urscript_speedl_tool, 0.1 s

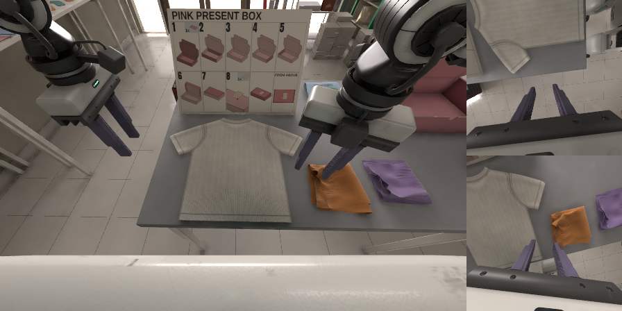R 172 311 187, 0 100 0, 91 0 -42, 46. L -251 310 256, 0 100 0, 0 0 -100, 46. Base. Head 0 55. Camera 1218, 0 82 57, 100 0 0

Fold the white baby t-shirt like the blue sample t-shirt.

speedl(in_tool([0.009, -0.004, 0.001, 0.00, 0.00, 0.00]), a=5) # right
rq_move(162) # right
speedl(in_tool([0.007, 0.009, 0.002, 0.00, 0.00, 0.09]), a=5) # left
rq_move(164) # left
set_base([0.000, 0.000, 0.00])
set_head([0.00, 0.00])
